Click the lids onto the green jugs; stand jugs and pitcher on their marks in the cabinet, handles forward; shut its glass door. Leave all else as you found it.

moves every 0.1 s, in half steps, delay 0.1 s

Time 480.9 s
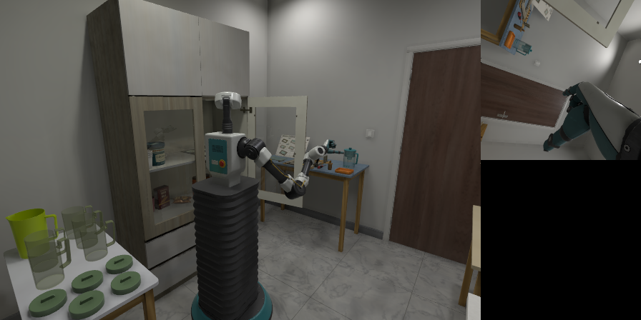C513 R668583668599512509496466594072t515488623i515606624m506543574r490540566l479539560e578627592

R476502534554510560500
R472498534555510558500
R469496535555512558500
R466492538555512556500
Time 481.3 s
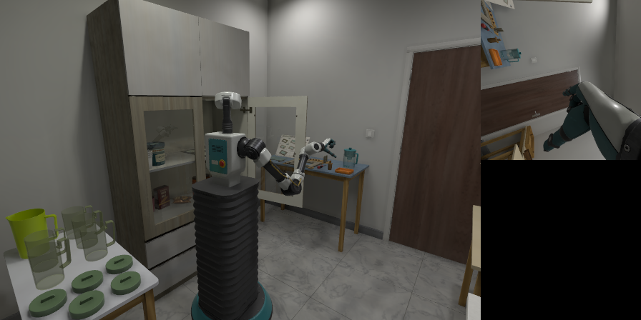C513 R664586675586549514524437574072t515488623i515606624m506543574r490540566l479539560e576628606

R464488537552512553500
R462488537550512552500
R463488533547514551500
R467492528543516549500
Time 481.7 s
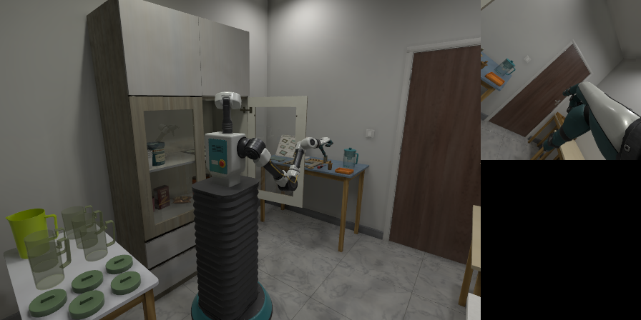C513 R656586683564570531556430544072t515488623i515606624m506543574r490540566l479539560e573626620

R472498523539520548500
R478508517533524547500
R486518508527528545500
R494530498522530543500
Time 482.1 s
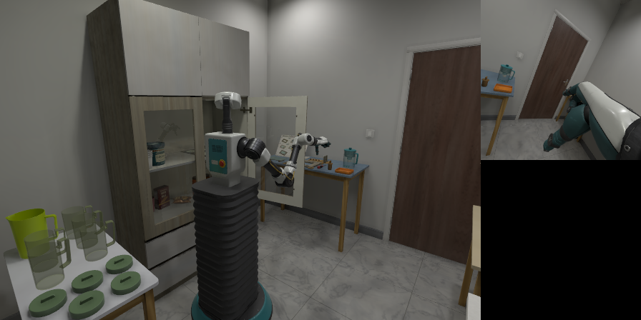C513 R650586689543578545582446516072t515488623i515606624m506543574r490540566l479539560e570623630

R501540486514534540500
R505548476509538538500
R508554469504540534500
R510558463501542530500
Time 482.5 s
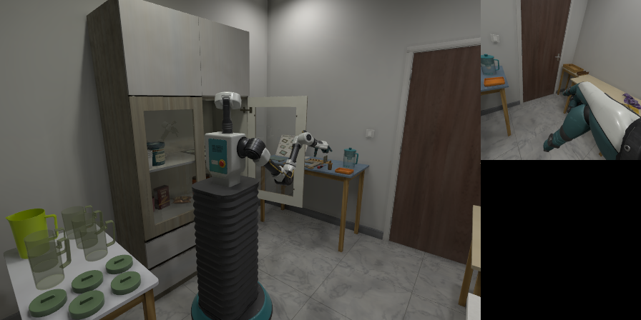C513 R650595687530583546595472488072t515488623i515606624m506543574r490540566l479539560e570621633

R510556459498542527500
R506550457497540525500
R504544457496538520500
R503538460496536516500
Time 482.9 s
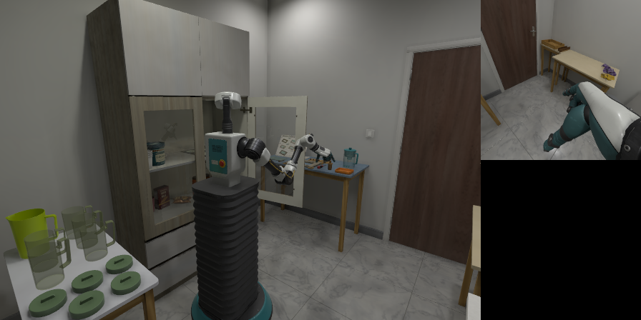C513 R652608678525589538591491460072t515488623i515606624m506543574r490540566l479539560e570621633

R501532464495532513500
R498526467496528511500
R496520471497526507500
R497518475496522505500
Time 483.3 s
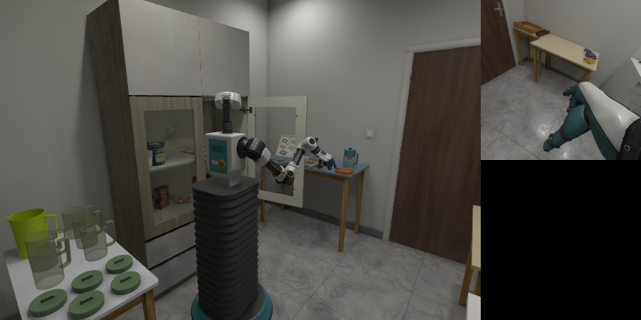C513 R653615670524592530580499440072t515488623i515606624m506543574r490540566l479539560e571621632

R497512481496516505500
R497508486499512504500
R497502490499508502500
hold
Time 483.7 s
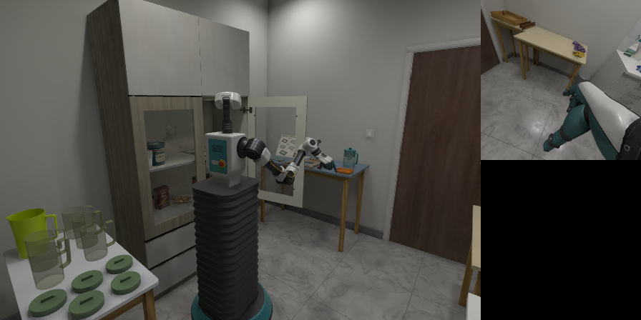C513 R653619666524594525572500430072t515488623i515606624m506543574r490540566l479539560e571621631

hold
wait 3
R494496498
R495496496
hold
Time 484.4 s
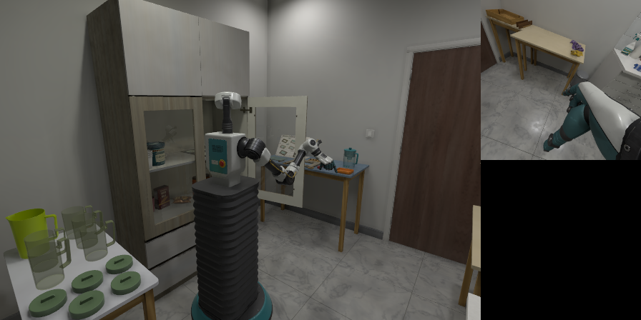C513 R653619665524594524570500429072t515488623i515606624m506543574r490540566l479539560e571621631

hold
hold
B500500499
B500500496
B501501492
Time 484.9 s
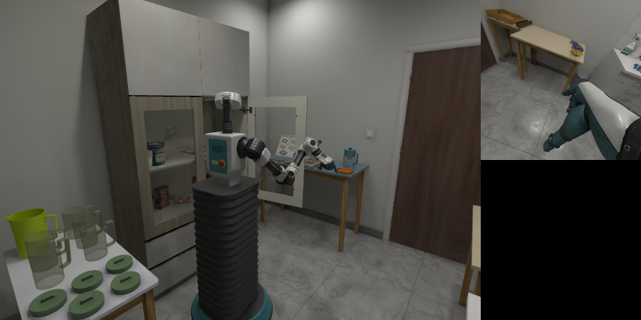C513 R653619665524594524570500429072t515488623i515606624m506543574r490540566l479539560e571621631

B502501488
B502501484
B503501480
B503502476
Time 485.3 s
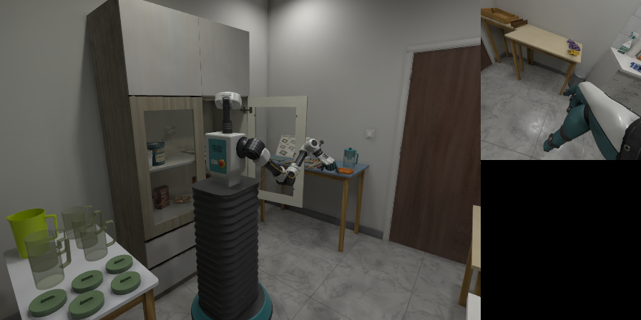C513 R655619659525594523568500426072t515488623i515606624m506543574r490540566l479539560e572621629

B504502472
B504502468
B505502464
B505503460
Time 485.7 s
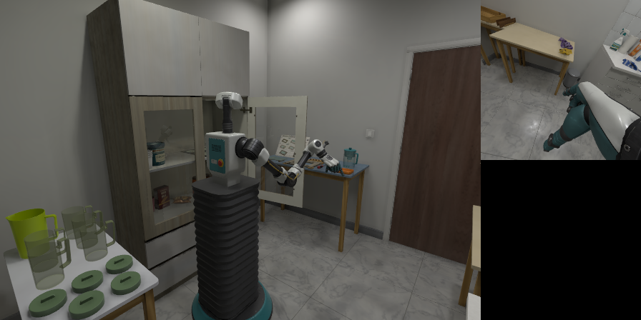C513 R658619646527594521561500421072t515488623i515606624m506543574r490540566l479539560e573621623

B506503457
B506503454
B507503450
B507503447
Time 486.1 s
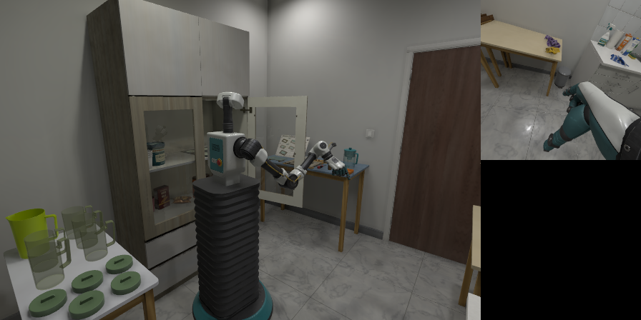C513 R660619626530594517550500414072t515488623i515606624m506543574r490540566l479539560e573621615

B508504444
B508504440
B508504437
B509504435
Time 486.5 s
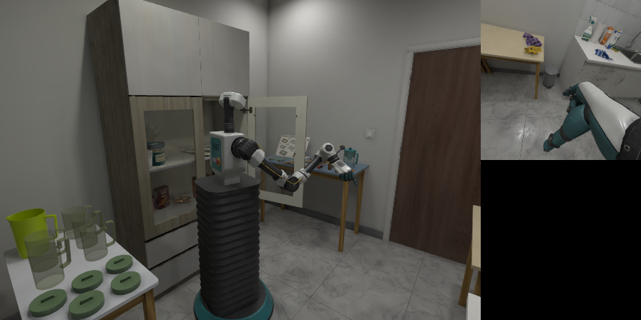C513 R660619599532594512535500406072t515488623i515606624m506543574r490540566l479539560e572621603

B509504431
B510504428
B510505427
B510505424
